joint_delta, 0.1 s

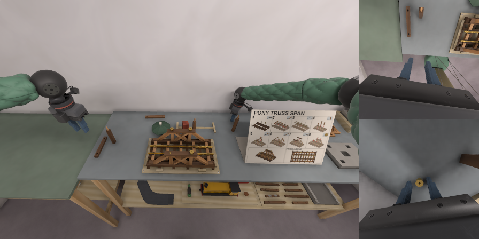R joints 91 38 -124 72 102 -58 -30, 911 -367 897, 0 0 -100, -87 49 0, 38. L joints 119 82 -122 132 90 -85 -140, 541 426 1162, 0 0 -100, -15 -99 0, 32. Torso joints 835. Base. Head 1 43. Camera 147 4 1599, 73 2 -69, 3 -100 0

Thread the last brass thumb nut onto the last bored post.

R499500500499500500499462 L499499500500500501500500 B500500500 E499500
